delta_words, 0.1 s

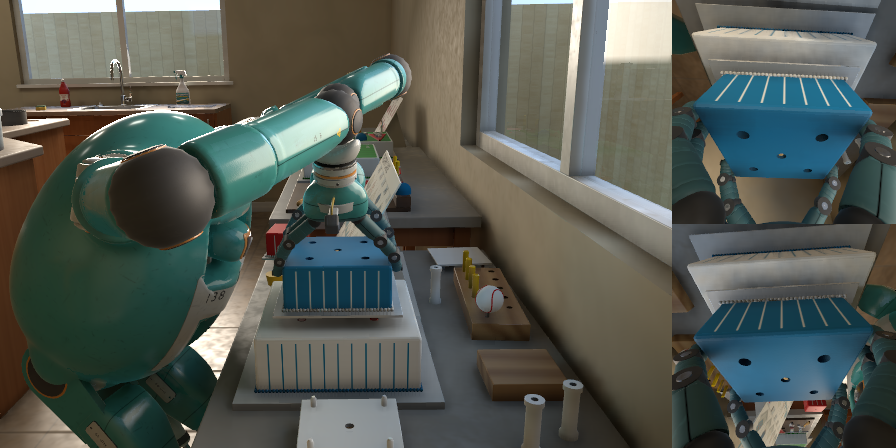R -3 295 854, 0 96 26, -100 0 2, 126, tips 0 -88 137, 12 87 137, -12 86 139. L -1 294 962, 0 97 -25, 100 0 -2, 126, tips 0 87 138, 12 -89 137, -12 -88 138. Base. Camera 474, 0 26 97, 100 2 0

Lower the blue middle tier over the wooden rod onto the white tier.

R down 11 away 2 tipaway 0t500525510i500481508m500477509 L down 11 near 3 tipaway 0t500473510i500520509m500520509
